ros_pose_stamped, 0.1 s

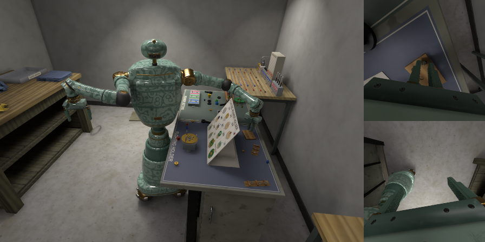R 320 -477 224, 0 0 -100, 0 -100 0, 110. L 302 678 33, -1 0 -100, 83 55 -1, 18. Base. Camera 1441 -25 849, -84 14 -52, 15 99 1
right_pose: {position: {x: 0.3202, y: -0.4766, z: 0.2240}, orientation: {x: 1.000, y: 0.000, z: 0.000, w: 0.000}}
right_gripper: {position: 0.1100}
left_pose: {position: {x: 0.3020, y: 0.6783, z: 0.0334}, orientation: {x: -0.473, y: -0.881, z: 0.003, w: 0.004}}
left_gripper: {position: 0.0183}
base: {forward: 0.0000, left: 0.0000, turn_left: 0.000}

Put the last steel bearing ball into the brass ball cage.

right_pose: {position: {x: 0.3203, y: -0.4766, z: 0.2239}, orientation: {x: 1.000, y: 0.000, z: 0.000, w: 0.000}}
left_pose: {position: {x: 0.3022, y: 0.6789, z: 0.0250}, orientation: {x: -0.474, y: -0.881, z: 0.002, w: 0.004}}
